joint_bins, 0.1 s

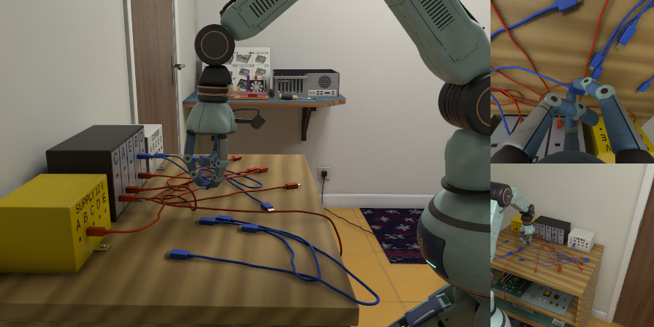R joints -6 21 97 2 47 -61, 495 65 891, 6 5 -100, 41 91 7, 23, tips 0 29 102, 12 3 148, -16 6 150. Torso joints 185. Base. Camera 405 944 1160, 2 -96 -26, -100 -2 -1

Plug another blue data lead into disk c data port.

127 131 121 126 129 158 14 128 128 128 128 128 128 128 128 128 128 128 128 128
